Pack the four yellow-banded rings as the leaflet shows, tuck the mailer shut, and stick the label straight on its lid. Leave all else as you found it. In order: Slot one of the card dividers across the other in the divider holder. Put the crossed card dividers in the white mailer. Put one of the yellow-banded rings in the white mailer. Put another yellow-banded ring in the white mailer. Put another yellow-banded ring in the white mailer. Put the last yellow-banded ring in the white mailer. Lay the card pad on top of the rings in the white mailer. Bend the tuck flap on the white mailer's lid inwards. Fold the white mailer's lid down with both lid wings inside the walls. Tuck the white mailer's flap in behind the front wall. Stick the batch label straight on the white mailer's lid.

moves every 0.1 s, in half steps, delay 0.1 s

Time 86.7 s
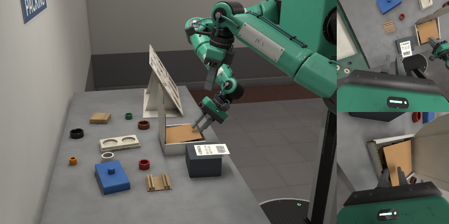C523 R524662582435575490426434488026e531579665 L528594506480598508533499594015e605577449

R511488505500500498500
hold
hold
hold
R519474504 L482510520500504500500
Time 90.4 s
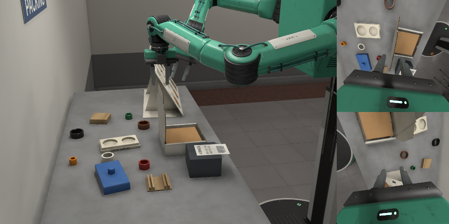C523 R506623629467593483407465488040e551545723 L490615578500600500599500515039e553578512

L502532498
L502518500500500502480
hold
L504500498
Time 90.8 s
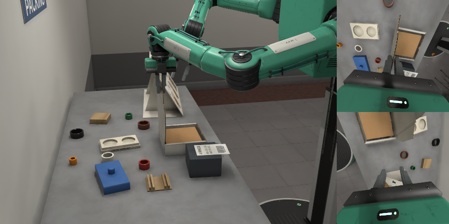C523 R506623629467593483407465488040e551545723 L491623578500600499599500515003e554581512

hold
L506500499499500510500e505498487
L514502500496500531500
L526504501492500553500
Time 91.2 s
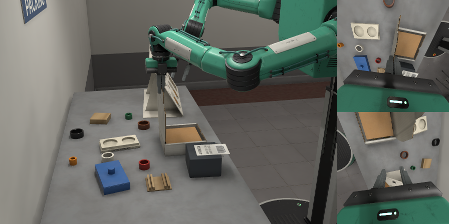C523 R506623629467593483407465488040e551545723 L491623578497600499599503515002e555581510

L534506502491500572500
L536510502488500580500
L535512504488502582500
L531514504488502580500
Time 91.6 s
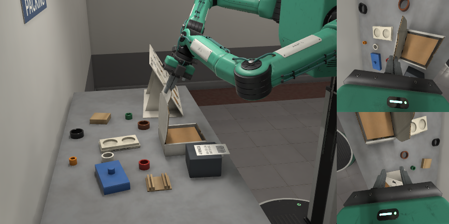C523 R507623629467593483407465488040e551544723 L497623579451587492586550513002e560585498

L527514503489502578500
L520514502489502574500
L512512501490502570500e511536509
L506512499490502568500e506530515
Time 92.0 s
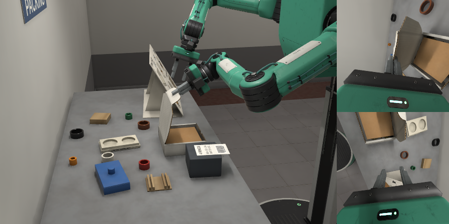C523 R506623629467593483407465488040e551544723 L502626579412545486545589506002e565594496

L504510500490500566500e505532522
L504510500492500563500e503532528
L502510498491500561500e502532534
L500508498491500559500e500530536
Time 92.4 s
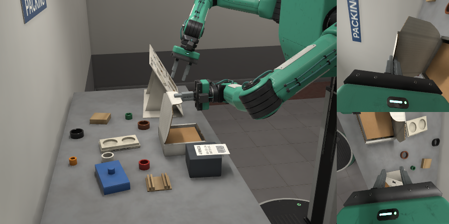C523 R506623629467593483407465488040e551545723 L503628580401497485497600500002e566600500

L500506498492500553500e510542533
L500504498493500543500e519546526
L502502498496500531500e518538518
L502498498499500508500e518526500
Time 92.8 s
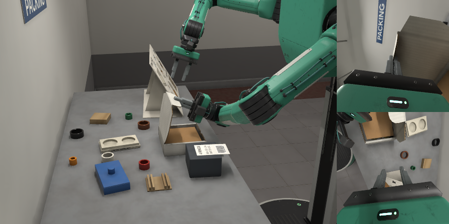C523 R506623629467593483407465488040e551545723 L502630580410459487459591494002e568608507

L502494498503500477500e515510478
L497488494508498449500
L493484495511498428500e501472456
L489484493514500416500e493462461
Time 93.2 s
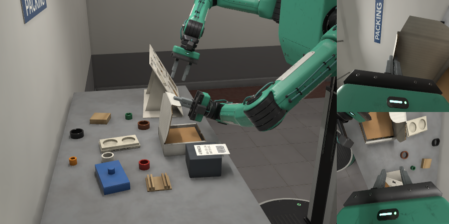C523 R507623629467593483407465488040e551544723 L502629580405473486473596495002e571610503

L485484496515500411500e499478472
L483484496514500414500e511512495
L483488496513500422500e501510510
L488492497511500440526
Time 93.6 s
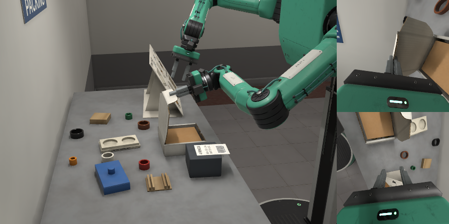C523 R507623629467593483407465488040e551545723 L498626579408537486536593505002e571607497

L492496499506500465500
L496494498502502484500
hold
L504496498
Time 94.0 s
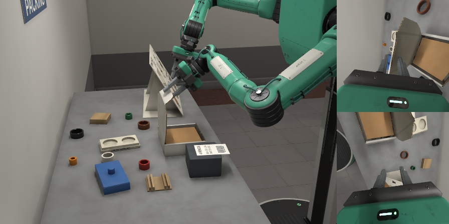C523 R506624629467593483407465488040e551545723 L496625579424564489564577509028e569605499

hold
hold
hold
hold
R483498474499498490500 L516472500504498483508
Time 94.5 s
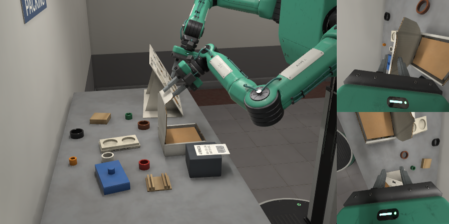C523 R506623629467593483407465488040e551545723 L496625579424564489564577509028e569605499

R460498448497498478500 L532444496508498467500
R436496423496496466500 L534434464515502456500
R429494410493496463500 L531444426521506453503
R435492413494496466500e445522398 L521462405524508451500
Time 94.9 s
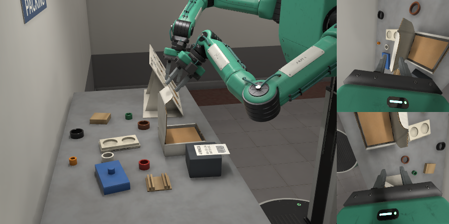C523 R498623620482596480403479487040e544545713 L501616577439579493578562513036e567601498

R452492433495496472500e459518412 L509484406528508446500
R476494465496498484500e478516448 L490516417528506446500
R493496491e492512481 L473544431526506450500
Re497504494 L468558452521506459500
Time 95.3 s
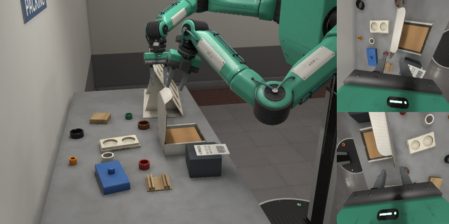C523 R487622606503597476401499485040e535548696 L502613557472595512595526517039e572598487

L472552469515504472500
L484530484506502487500
hold
hold
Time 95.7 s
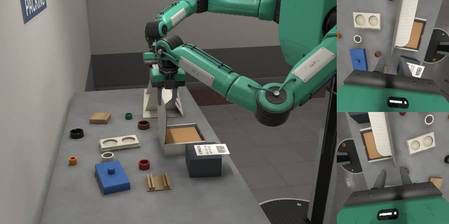C523 R487622606502597476401499485040e535548696 L496624550495597524599502515039e572599488

hold
L502500500500500500500
hold
R499508494 L502508502
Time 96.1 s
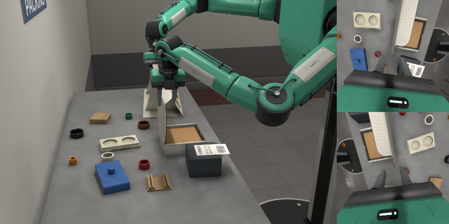C523 R487622606502597476401498485040e535548696 L496624550494597524599502515039e572599488

R496520484 L502522504500498500500
R496534480500500500490 L501536506500496500491
R498542482 L499546508
R501540488498500502489 L499542510500500500490
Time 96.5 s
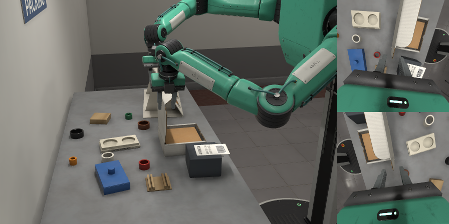C523 R486627603502597476401499485031e534551693 L496628550494597524599502516030e573601488

R503532494 L499530510
R506518497500500500500 L503516506
R504506498 L504506503
L502500500
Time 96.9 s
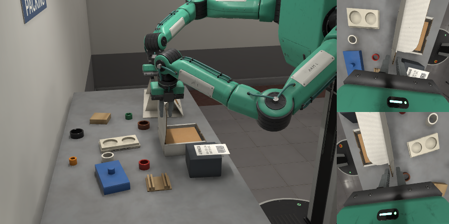C523 R486634602502597476401499485020e533555691 L495636552495597524599501516020e574605490

hold
R502498500500500500480 L502498500500500500480
hold
hold
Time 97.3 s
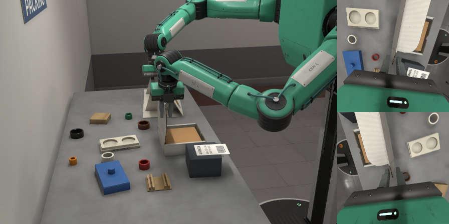C523 R486634601502597476401499485009e533555691 L495636552495597524599501516009e574605490

hold
hold
R504498502500500500500
hold
hold
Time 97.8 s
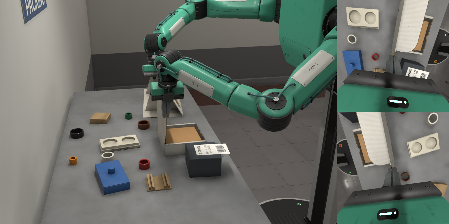C523 R486634601502597476401498485002e533555691 L495636552495597524599501516002e574605490

R502498500
R504498500500510500500e500496496 L504496502500490500500
R508498501500526500500e500490500 L508496501500474502500
R514498502500542500500e503488508 L513496505500458504500
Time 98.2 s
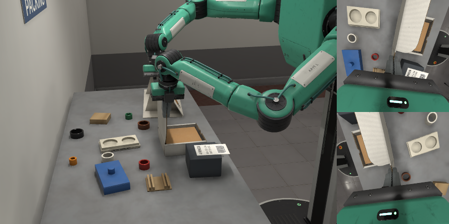C523 R486634601499597475400498494002e534554692 L496636552492597523597502525002e575606489

R520498502498556502500e503482508 L517496506500444504500
R522500499498564502500e502480504 L519498508502436504500
R524500497498566502500e500482496 L517498508503434506500
R524502497496566502500e499484494 L517498510503434506500
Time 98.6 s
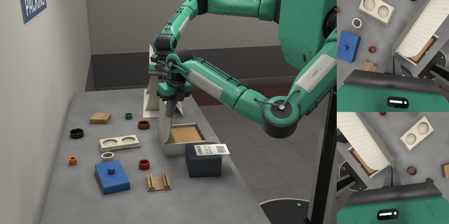C523 R490634601488596476405496531002e535550694 L499636553482596519581504559002e578609489

R526502495497566504500 L518498512503434508500
R526504495495566507500 L520500514505434511500
R527504493493566509500 L520500516506434513500
R529506492491566511500 L522502517506436515500
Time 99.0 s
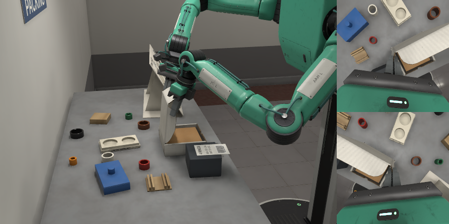C523 R494635600472594481431494572002e535546693 L502637556468594509543506590002e582616491

R529508492490562513500 L522504517508438519500
R529510490486558516500e491522479 L522506517509442521500
R529512490484554518500e491530473 L522506515509448523500
R529514492484546520500e491536477 L524510515509456527500
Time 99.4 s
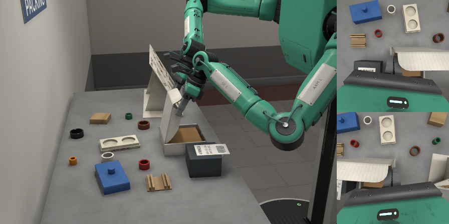C523 R500636599454588489470497595002e533549690 L507638559454589496498504600002e586625497

R530516494485536522500 L526512515510466529500
R530518498489522524500 L528514513505478528500
R530520500493510525500 L527518509499490528500
R529522503495502525500 L527518507497500527500
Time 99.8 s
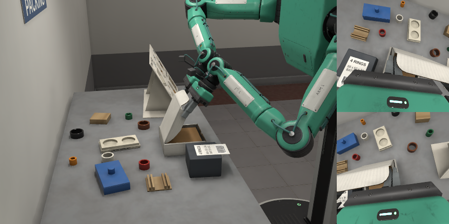C523 R505639598437577492492503600002e532557686 L512641561438578487476496597002e595633499

R527524503495500525500e498536486 L525520507495502527500
R525524503497500525500 L525522507495502527500
R523526503497500525500 L523524505495502527500
R520526502497498523500 L521524506493502525500
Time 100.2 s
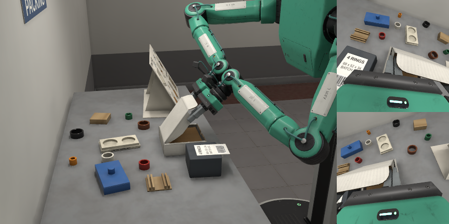C523 R510644599422562490492505600002e532565683 L516645562424563485476494597002e605637496

R521526504499496522500 L521524506493504525500
R518526502501496522500 L519524506493504523500e531506486
R518526502500496520500e510556497 L517524504492504521500
R516526500500496520500e517570508 L513522505492504519500
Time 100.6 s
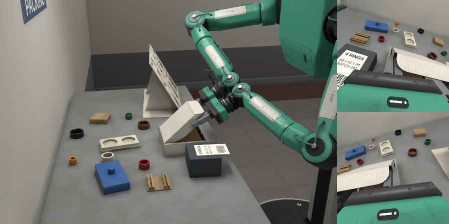C523 R514649599411544488488505599002e533577680 L521651562412544484480495598002e615640492

R514526502500496520500e521572510 L513522505492504519500
R512524501500496518500e522562512 L511522505492504517500
R512522501502496516500e524558511 L510520503492504515500
R510520501502496514500e522550512 L508520503492504515500
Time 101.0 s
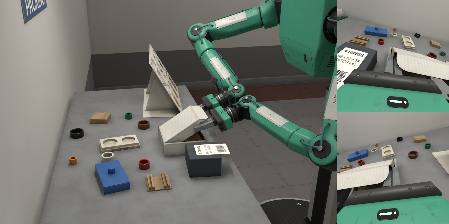C523 R516654600405529486486503599002e537591682 L523655562406530484482497598002e620641491

R508520501504496514500e519544508 L506518503492504513500
R508518501503498512500e515534504 L504514503493504511500
R506514499503498508500e515528504 L502510504493504507500
R506510499502498504500e511518505 L502508504495502505500
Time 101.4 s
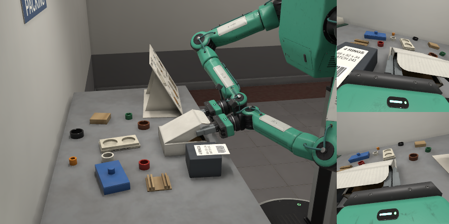C523 R517657600403519485485500599002e541599683 L524659562403520484484500599002e622641491

Re504508503
hold
R504504500504498498500
hold
